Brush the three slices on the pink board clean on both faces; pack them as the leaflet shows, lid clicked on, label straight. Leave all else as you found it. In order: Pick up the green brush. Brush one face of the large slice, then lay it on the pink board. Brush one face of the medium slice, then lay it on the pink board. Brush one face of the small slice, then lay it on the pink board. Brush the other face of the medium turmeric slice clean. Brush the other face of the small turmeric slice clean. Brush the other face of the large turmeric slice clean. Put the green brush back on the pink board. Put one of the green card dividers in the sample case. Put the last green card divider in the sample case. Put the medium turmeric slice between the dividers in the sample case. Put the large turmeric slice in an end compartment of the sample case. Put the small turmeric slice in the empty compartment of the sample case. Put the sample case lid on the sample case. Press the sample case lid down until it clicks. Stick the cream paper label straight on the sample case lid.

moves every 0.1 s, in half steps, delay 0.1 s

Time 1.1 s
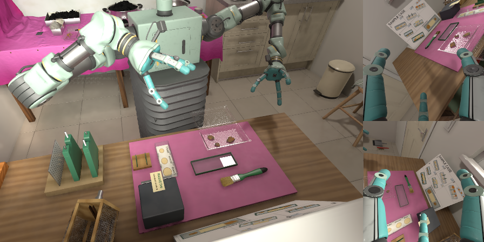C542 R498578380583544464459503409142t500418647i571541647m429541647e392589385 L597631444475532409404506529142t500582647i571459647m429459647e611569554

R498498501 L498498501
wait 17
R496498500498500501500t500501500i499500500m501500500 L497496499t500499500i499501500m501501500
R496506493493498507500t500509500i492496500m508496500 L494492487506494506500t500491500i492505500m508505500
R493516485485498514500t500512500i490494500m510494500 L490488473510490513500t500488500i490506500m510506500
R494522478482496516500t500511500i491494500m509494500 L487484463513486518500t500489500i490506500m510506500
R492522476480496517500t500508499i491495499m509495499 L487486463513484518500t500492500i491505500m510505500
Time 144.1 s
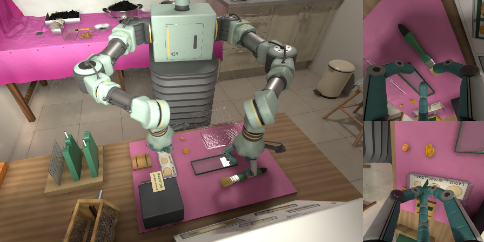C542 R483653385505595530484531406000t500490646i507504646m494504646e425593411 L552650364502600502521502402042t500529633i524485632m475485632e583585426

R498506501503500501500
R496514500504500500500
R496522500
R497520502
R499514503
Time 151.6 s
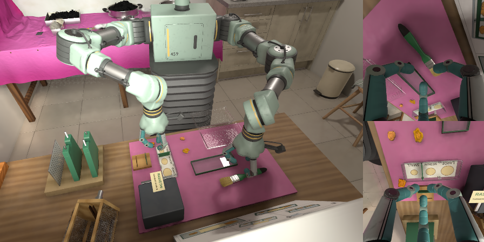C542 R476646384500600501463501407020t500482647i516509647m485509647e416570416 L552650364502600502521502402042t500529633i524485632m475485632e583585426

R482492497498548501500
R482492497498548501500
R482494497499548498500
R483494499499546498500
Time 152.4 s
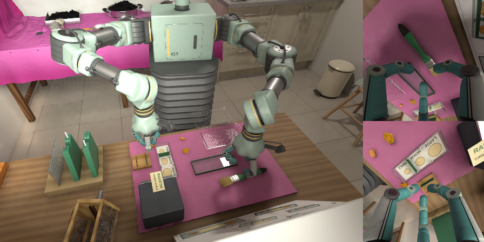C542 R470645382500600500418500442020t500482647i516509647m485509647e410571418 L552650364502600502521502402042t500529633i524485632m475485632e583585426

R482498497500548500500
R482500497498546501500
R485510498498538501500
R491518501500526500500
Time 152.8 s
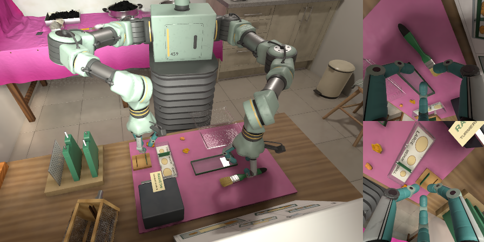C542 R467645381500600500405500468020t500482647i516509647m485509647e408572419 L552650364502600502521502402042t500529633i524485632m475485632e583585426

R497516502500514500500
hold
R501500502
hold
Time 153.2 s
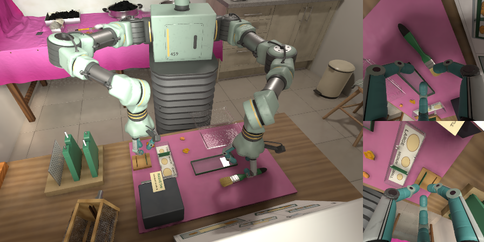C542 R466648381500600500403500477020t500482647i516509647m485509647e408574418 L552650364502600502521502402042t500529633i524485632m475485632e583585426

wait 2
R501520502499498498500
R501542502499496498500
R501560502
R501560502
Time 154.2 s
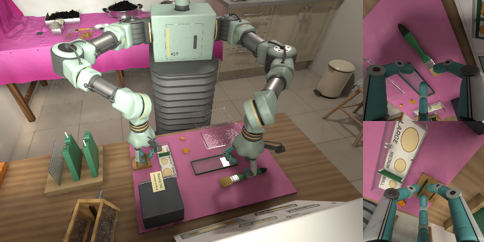C542 R466661380500600500403500474020t500482647i516509647m485509647e408582417 L552650364502600502521502402042t500529633i524485632m475485632e583585426

hold
hold
Rt500501500i495498500m504498500
hold
Rm504497500
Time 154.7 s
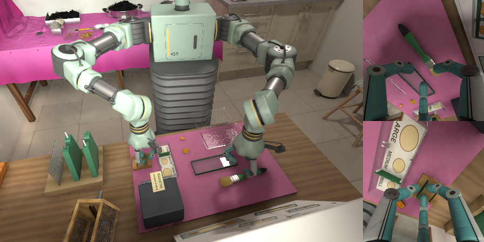C542 R466662381501600500403500474017t500482647i513508647m487508647e408582417 L552650364502600502521502402042t500529633i524485632m475485632e583585426

Ri495497500m505497500
Ri495497500m505497500
Rm505497500
R502498503i495497500m505497500
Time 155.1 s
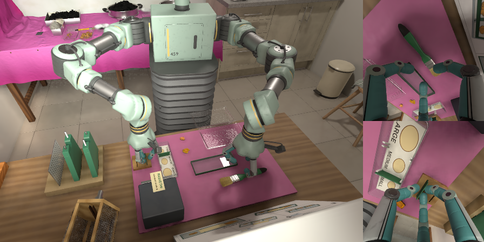C542 R466661380501600500403500474009t500482647i508505647m492505647e408582417 L552650364502600502521502402042t500529633i524485632m475485632e583585426

R502498503t500501499i497498499
Rt500505498i495497497m505497497
Rt500509497i490494494m509495494
Rt500510496i488493492m511494492
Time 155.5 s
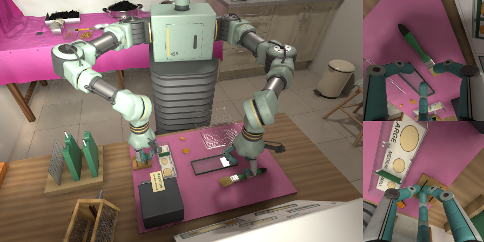C542 R466662381500600500403500474002t500486646i506503646m494502646e408582417 L552650364502600502521502402042t500529633i524485632m475485632e583585426

hold
R501484502500502500500
R503462501500504500500
R507448500496512498500
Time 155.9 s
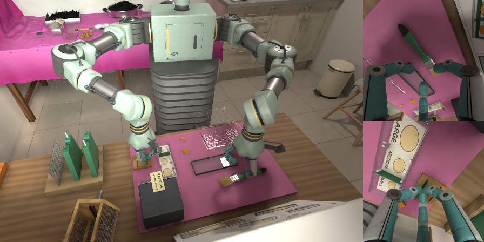C542 R466660380500600500403500475000t500488645i506502646m494502646e408581417 L551650364502600502521502402042t500529633i524485632m475485632e583585426

R516454499494526494500
R522468498493538493500
R526478496492544491500
R527484498492544491500
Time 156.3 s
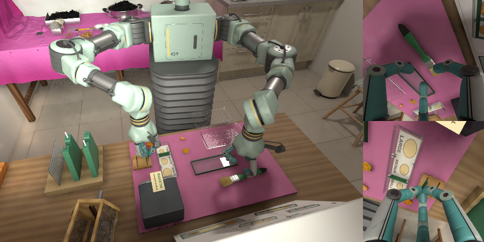C542 R469653380504600496400504494000t500488645i506502646m494502646e408579418 L552650365502600502521502402042t500529633i524485632m475485632e583585426

R527486498492544491500
R527488498494544490500
R527488498493544488500
R527490498494544487500
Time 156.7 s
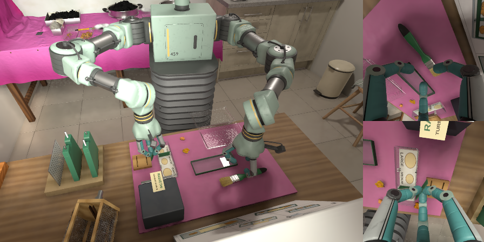C542 R474651379508599490403510520000t500488645i506502646m494502646e408581417 L552650364502600502521502402042t500529633i524485632m475485632e583585426

R527490498494544487500
R526490496496544486500
R527492498495544484500
R527494498495544484500
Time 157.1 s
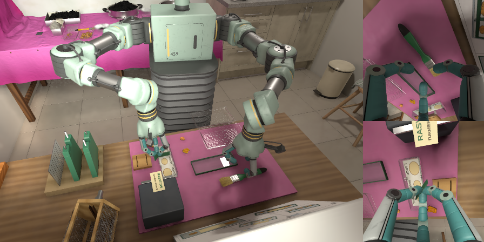C542 R479650378513598484413519545000t500488645i506502646m494502646e408583417 L552650364502600502521502402042t500529633i524485632m475485632e583585426

R527496498497542483500
R526496496497542483500
R526500496498542482500
R522506498499536487500
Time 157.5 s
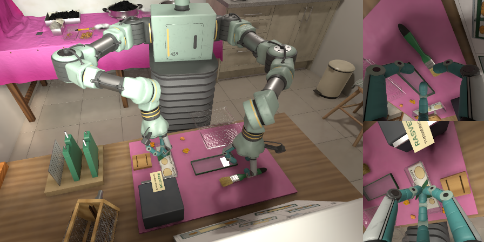C542 R483650376518596479429528565000t500488645i506502646m494502646e408587417 L552650364502600502521502402042t500529633i524485632m475485632e583585426

R516518499499524491500
R510520501499514494500
hold
hold
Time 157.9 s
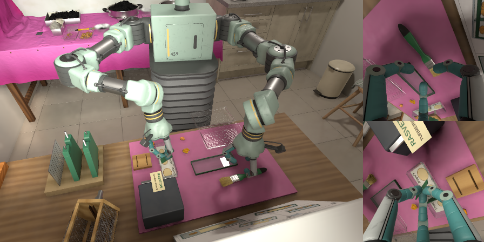C542 R486653376520595476439531573000t500488645i506502646m494502646e409590417 L552650364502600502521502402042t500529633i524485632m475485632e583585426

hold
hold
R499508503498496501500
R499518506498494501500
R499524506498494501500
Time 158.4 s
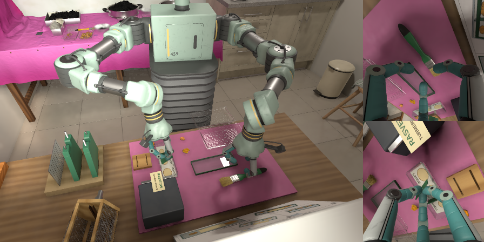C542 R485655376520595476438532572000t500488645i506502646m494502646e408591417 L552650364502600502521502402042t500529633i524485632m475485632e583585426

R498520504
R499512503
R501506502498502501500
R502500503498516501500
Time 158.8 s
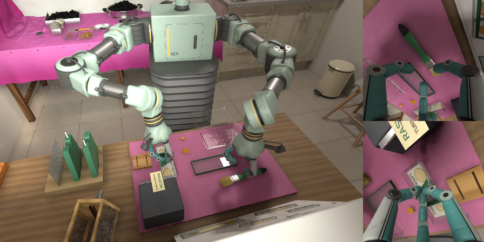C542 R485658376520595476437532571000t500488645i506502646m494502646e408593417 L552650364502600502521502402042t500529633i524485632m475485632e583585426

R505498504500532500500
R506498506500544500500
R508496505499548498500
R506496506500548500500
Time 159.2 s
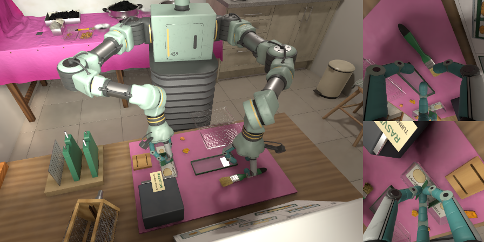C542 R486658377515595471454532583000t500488645i506502646m494502646e411594416 L552650364502600502521502402042t500529633i524485632m475485632e583585426

R505496504500546500500
R505498504500532500500
hold
hold
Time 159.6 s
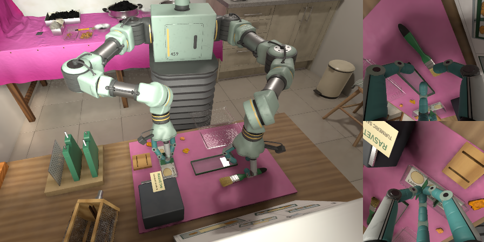C542 R486658377508595469473532591000t500488645i506502646m494502646e414594415 L552650364502600502521502402042t500529633i524485632m475485632e583585426

hold
R499498503500498500500
hold
R499502503500498500500
R499504503
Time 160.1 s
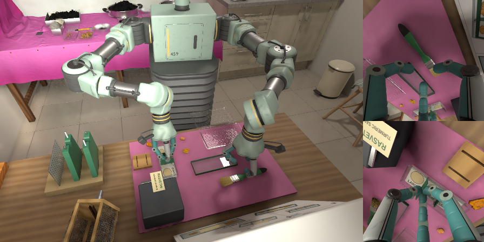C542 R486658377509595469472532591000t500488645i506502646m494502646e414594415 L552650364502600502521502402042t500529633i524485632m475485632e583585426

hold
R499500506
R499498506504500502500
R500498504509500504500
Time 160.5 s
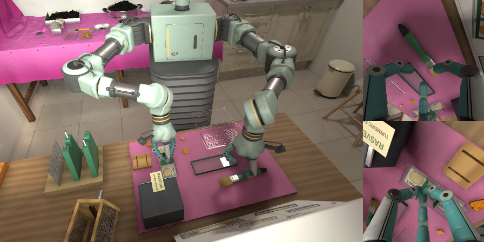C542 R486659377509595469472532590000t500488645i506502646m494502646e414594415 L552650364502600502521502402042t500529633i524485632m475485632e583585426

R502498499519500507500
R501500494529500508500
R502502492535500511500
R503504493537500510500
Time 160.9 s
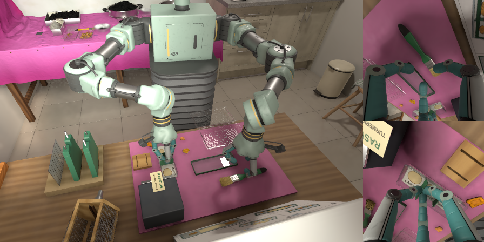C542 R486659377505598481471520594000t500488645i506502646m494502646e419593413 L552650364502600502521502402042t500529633i524485632m475485632e583585426

R504504495529500508500
R502506499519500505500
R501504502
hold
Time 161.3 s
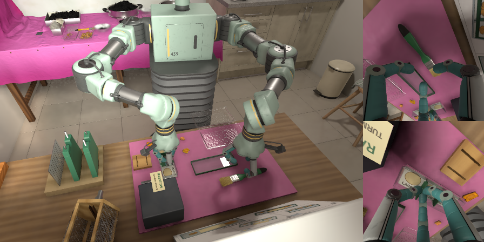C542 R486661376500600497470503595000t500488645i506502646m494501646e425592411 L552651364502600502521502402042t500529633i524485632m475485632e583585426

hold
R499498503500500500500t500505498i492496495m508497495
Rt500502500i497499499m503499499
Rt500499500i501500500m499500500
Rt500498500i502501500m498501500
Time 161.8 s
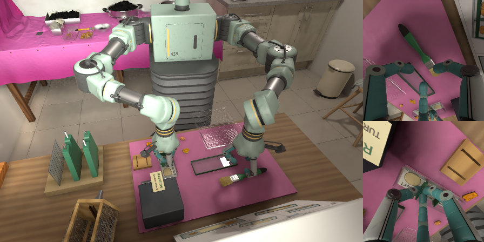C542 R486661376500600498470502595001t500487646i506502646m494502646e425592411 L552650364502600502521502402042t500529633i524485632m475485632e583585426

Rt500497499i503501499m497501499
hold
hold
Rt500499501i505503501m496504501
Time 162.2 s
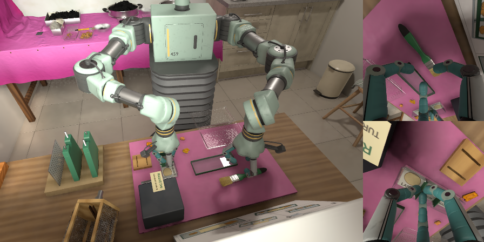C542 R486661376500600498470502595007t500484645i509503645m491503645e425592411 L552650364502600502521502402042t500529633i524485632m475485632e583585426

Rt500501501i504504501m496504501
R501492502
R501488502t500501501i502503501m497502501
R501478502i502502501m498502501
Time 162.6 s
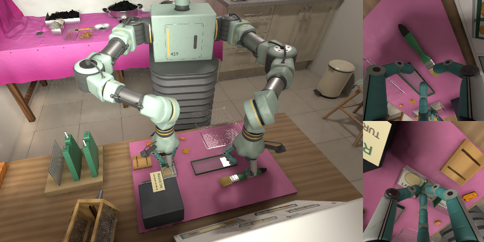C542 R486661376500600498470502595012t500485646i512507646m488506646e425591411 L552650364502600502521502402042t500529633i524485632m475485632e583585426

R499470503i501501500
R499458503
R499452503
R499450503
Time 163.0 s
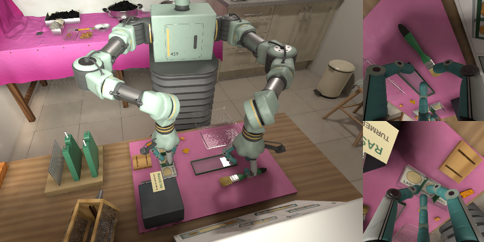C542 R486656376500600498470502595014t500485647i513508646m487508647e425588411 L552650364502600502521502402042t500529633i524485632m475485632e583585426

R499454503
R501468502
R501482502
hold
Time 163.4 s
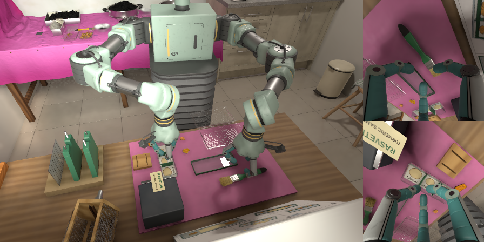C542 R486649376500600498470502595015t500485647i513508646m487508647e425584411 L552650364502600502521502402042t500529633i524485632m475485632e583585426

hold
R499498503
R499496503
R499484503
R499470503
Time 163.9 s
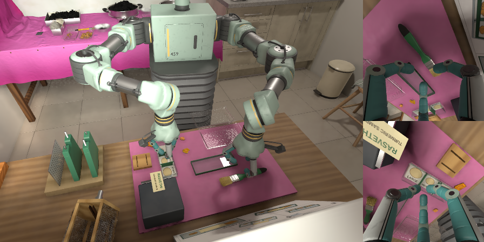C542 R486648376500600498470502595015t500485647i513508646m487508647e425584411 L552650364502600502521502402042t500529633i524485632m475485632e583585426

R499458503
R499456503
R499468503
hold
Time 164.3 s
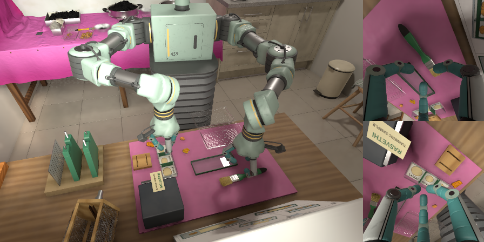C542 R486642376500600498470502595015t500485647i513508646m487508647e425579412 L552650365502600502521502402042t500529633i524485632m475485632e583585426

R501494502
hold
hold
Rt500499500m499500500
Rt500490503i509505503m491505503
